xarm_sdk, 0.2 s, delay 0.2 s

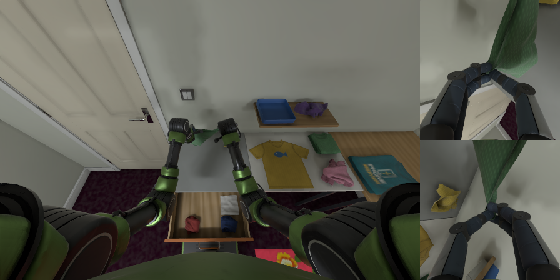R 661 -78 1078, 77 18 -62, 44 55 71, 0, tips 0 -1 143, 12 3 146, -12 4 146. L 660 109 1063, 76 -8 -64, -64 -22 -74, 0, tips 0 7 143, 12 -5 146, -12 -5 147. Base. Head 0 55. Camera 107 0 1757, 57 0 -82, 0 -100 0
right.set_servo_cartesian([661.5, -77.9, 1077.8, 130.9, 19.9, 119.8])
right.set_gripper_position(0)
right.move_thumb(0.0, -0.7, 143.3)
right.move_index(11.5, 3.4, 146.1)
right.move_middle(-11.5, 4.2, 145.6)
left.set_servo_cartesian([660.0, 108.9, 1063.2, -131.1, -12.4, -85.2])
left.set_gripper_position(0)
left.move_thumb(0.0, 6.8, 143.4)
left.move_index(11.5, -5.3, 146.0)
left.move_middle(-11.5, -4.8, 146.6)
base.move(0.0, 0.0, 0.0)
head.move(-0.1, 55.0)

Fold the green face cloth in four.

right.set_servo_cartesian([661.6, -76.8, 1080.0, 131.0, 20.2, 119.8])
right.move_thumb(0.0, 25.0, 125.3)
right.move_index(11.5, -19.3, 132.8)
right.move_middle(-11.5, -18.0, 132.7)
left.set_servo_cartesian([659.2, 108.1, 1064.3, -131.3, -12.3, -84.8])
left.move_thumb(0.0, -19.9, 126.1)
left.move_index(11.5, 17.6, 132.8)
left.move_middle(-11.5, 19.3, 132.2)
base.move(0.1, 0.0, 0.0)
